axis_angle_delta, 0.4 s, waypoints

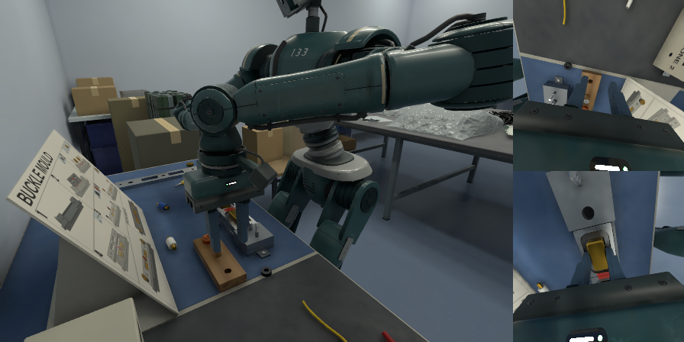R 340 4 844, 0 1 -100, -100 1 0, 27. L 449 304 930, 0 1 -100, 100 -1 0, 37. Base. Camera 590 645 1188, -46 -81 -36, -86 50 -3

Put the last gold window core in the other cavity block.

right position: 0.1 -0.1 -0.1; rotation: -0.51 0.16 0.85 0.1; gripper: 4.2
left position: 0.0 -0.1 0.0; rotation: 0.33 0.71 0.62 0.1
base: 0.0 0.0 0.0
